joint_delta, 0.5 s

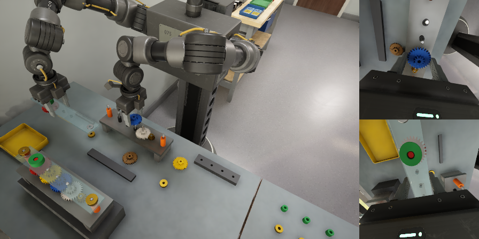R joints 122 20 -125 85 -70 31 -120, 589 -229 164, 0 0 -100, -100 -2 0, 49. L joints 117 0 -106 104 -68 23 104, 445 -2 132, -1 0 -100, -100 0 1, 58. Torso joints 681. Base. Camera 880 427 774, -60 -32 -73, -53 84 7

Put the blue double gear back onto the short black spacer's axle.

R500500500499500501499490 L491498492501506487476490 B500500500
